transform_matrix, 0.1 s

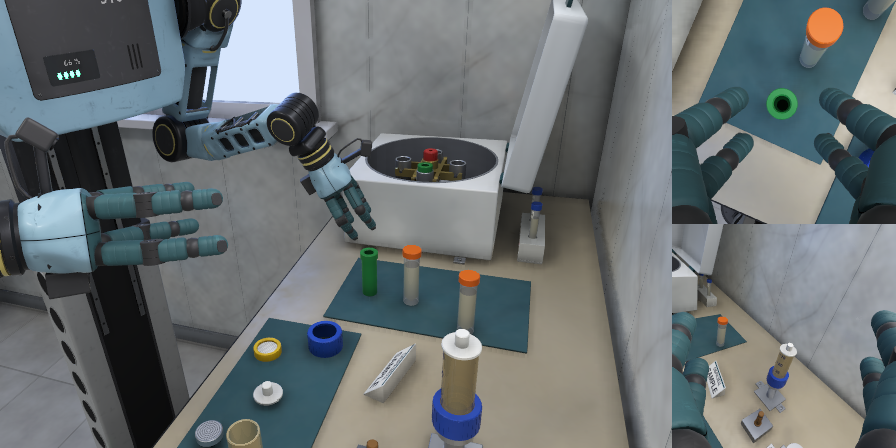R 518 -132 400, 40 91 -10, 89 -36 29, 112, tips 19 -66 131, 19 66 131, -19 66 131, -19 -66 131. L 344 302 168, 33 34 -88, 72 -70 0, 46, tips 19 31 131, 19 -31 131, -19 -31 131, -19 31 132. Base. Camera 903 -361 602, -61 65 -45, 75 66 -5
right matrix: -0.228 0.886 0.404 0.518 0.209 -0.361 0.909 -0.132 0.951 0.292 -0.102 0.400; gripper: 0.112; thumb: 0.019 -0.066 0.131; index: 0.019 0.066 0.131; middle: -0.019 0.066 0.131; ring: -0.019 -0.066 0.131
left matrix: 0.617 0.716 0.326 0.344 0.631 -0.698 0.340 0.302 0.471 -0.004 -0.882 0.168; gripper: 0.046; thumb: 0.019 0.031 0.131; index: 0.019 -0.031 0.131; middle: -0.019 -0.031 0.131; ring: -0.019 0.031 0.132
base: 0.000 0.000 0.000

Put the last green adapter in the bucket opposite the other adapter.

right matrix: -0.226 0.886 0.404 0.518 0.209 -0.361 0.909 -0.133 0.951 0.290 -0.104 0.401
left matrix: 0.618 0.716 0.326 0.351 0.631 -0.698 0.339 0.310 0.470 -0.004 -0.883 0.157; ring: -0.019 0.031 0.131
